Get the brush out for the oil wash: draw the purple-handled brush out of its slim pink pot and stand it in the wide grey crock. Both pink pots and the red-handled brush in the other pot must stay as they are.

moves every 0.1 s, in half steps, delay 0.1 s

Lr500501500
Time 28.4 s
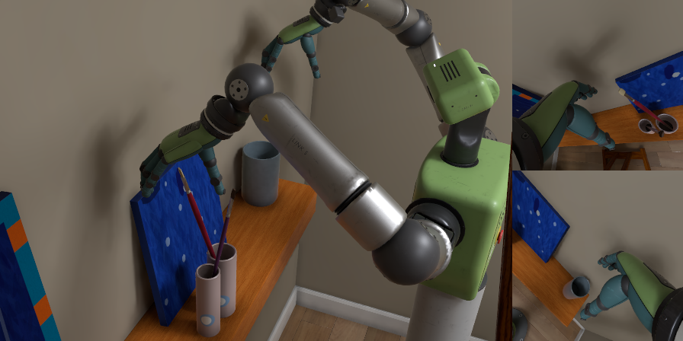C532 R523644590500600499400500509096t515488623i521606624m504606625r487607622l472604602e604633642 L473646470500600500600500492096t515512623i521394624m504394625r487393622l472396602e557642425

R505500503 L509494501499498502500t500494501i500506501m500506500r500506500l500504502
R512500511 L521486505498496506500t500489501i500511501m500512500r500512500l500509504
R524500522 L543480516497490510500t500489501i500512501m500512500r500512500
R537500534 L565478529496484517500t500488500i500512500m500512500r500512500
R547500541 L573490542494480523500t500488500i500511500m500512500r500512500l501505503
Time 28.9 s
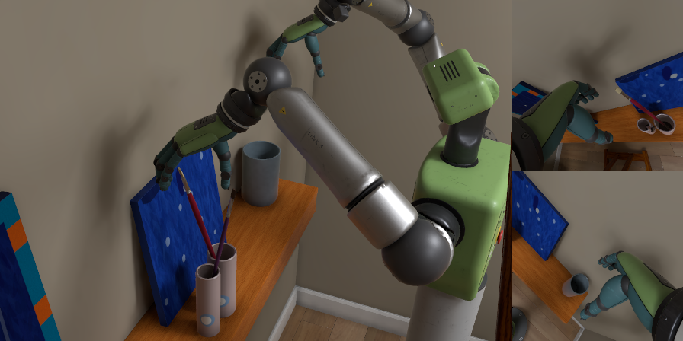C532 R526644592500600499400500509096t515488623i521606624m504606625r487607622l472604602e607634644 L477644472496600499600504496083t515502624i521405626m504404625r487404622l472403606e560641424

R550500543 L564510551494478523500t500488500i500511500m500512500r500512500l501510503
R547500544 L550532553495478521500t500487500i500511500m500512500r500512500l501513503
R548500546 L540544553497480522500t500495500i500502500m500501500r500505500
R547500544e546514528 L529546545497480522500t501481498i500509499m500504499r500504500l500507500
R542500537 L516542533495480521500t500499500i500503500m500503500r500502500l500503500e512476518
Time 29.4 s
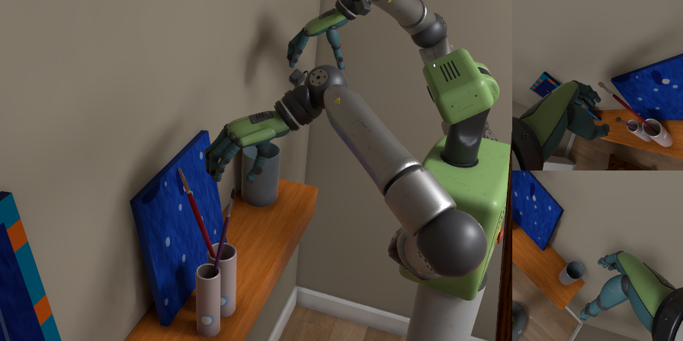C532 R539644604500600499400500509096t515488623i521606624m504606625r487607622l472604602e618638654 L493648485475596491595526515050t515485624i521421626m504420625r488421622l473417609e572637424

R530500526 L506530519497486515500t500494499i500506499l500503500e493488513
R518500516 L501516508499492509500t499506500i500499500e485500504
R510498507 L497506500499494504500t500503500i500499500m500501500e487502501
hold
R500500503 L500500500
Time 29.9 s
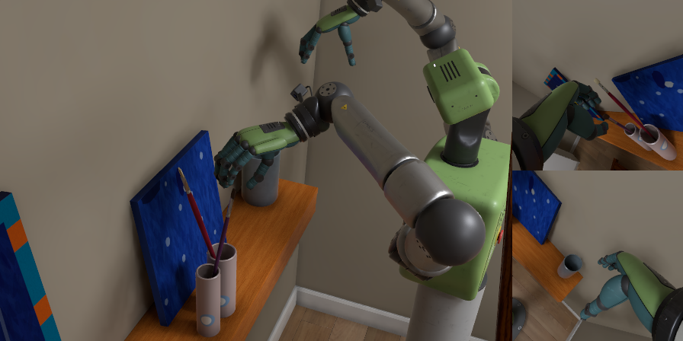C532 R547644611500600499400500509096t515488623i521606624m504606625r487607622l472604602e626641658 L494655490464592484589539525043t515481624i521424625m504423625r488423622l473421609e571634427

hold
Ll500499500
L498508499t500496500i500505500m500505500r500505500l500504500
L497520498
L492534497t500496500m500505500r500505500
L491544496t500497500i500504500m500505500r500505500l500504500
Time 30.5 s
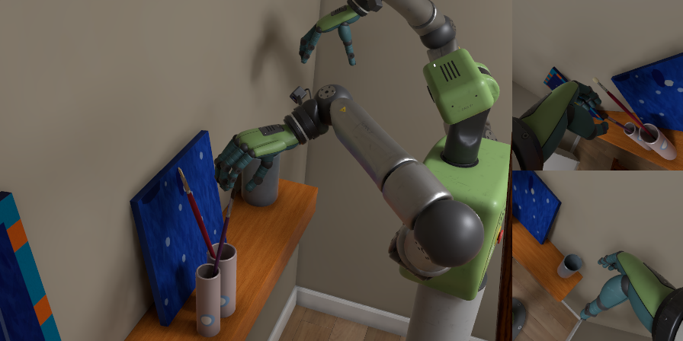C532 R547644611500600499400500509096t515488623i521606624m504606625r487607622l472604602e626641658 L494657489465592484589538525038t515480624i521427625m504427625r488426622l473424609e571635426

L489550495t500497500i500504500m500505500r500505500l500504500
L489550495t500497500i500504500m500505500r500505500l500504500
L491548496t500497500i500504500m500505500r500505500l500504500
L492546494t500497500i500504500m500505500r500505500l500505500
L493538495t500497500i500504500m500505500r500505500l500505500
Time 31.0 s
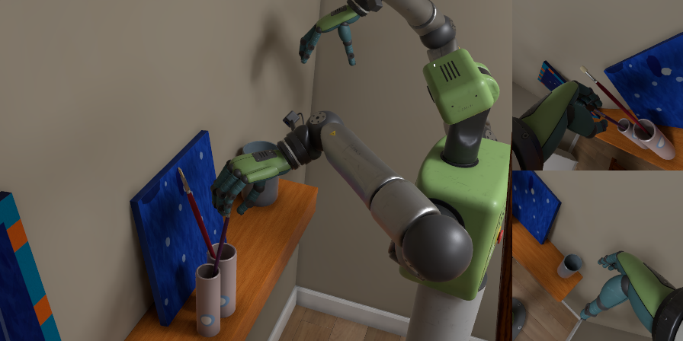C532 R547644611500600499400500509096t515488623i521606624m504606625r487607622l472604602e626641658 L492669488465592484589538525028t515476624i521432625m504433625r488433622l473429609e567639423

L495524497t499496500i500505500m500505500r500505500l500505500
R500500500 L497512498498500499500t499496500i500505500m500505500r500505500l500506500
L498504499t500496500i500505500m500505500r500505500l500506500
Lt500496500i500505500m500505500r500505500l500506500
Lt500496500i500505500m500505500r500505500l500506500
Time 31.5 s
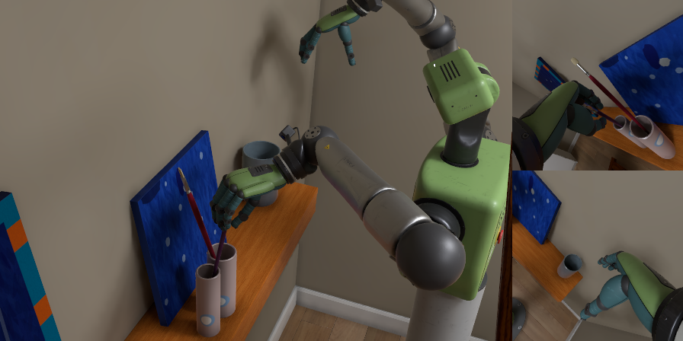C532 R547644611500600499400500509096t515488623i521606624m504606625r487607622l472604602e626641658 L490676487465592483589538525015t515471624i521440625m504442625r488441622l473438610e565642422

Lt500496500i500505500m500505500r500505500l500506500
Lt500496500i500505500m500505500r500505500l500506500
Lt500496500i500505500
Lt500496500
Lt500495500
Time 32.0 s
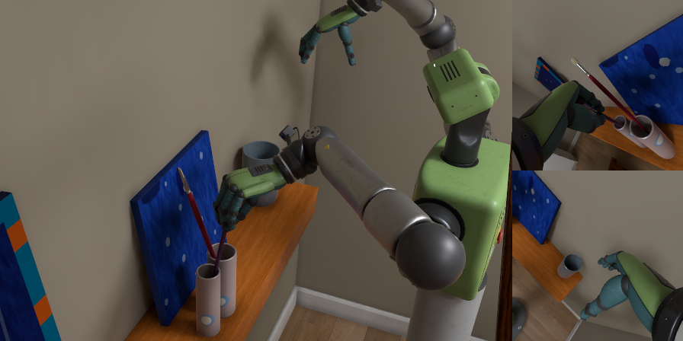C532 R547644611500600499400500509096t515488623i521606624m504606625r487607622l472604602e626641658 L490676487465592483589538525002t515465624i521447626m504449626r488449622l472447610e565642422

Lt500497499i500503499m500502499r500504500l500504500
Lt501493497i500505498m500503498
Lt501493497
L502494501t501492497i499505498m500504498
L503482502
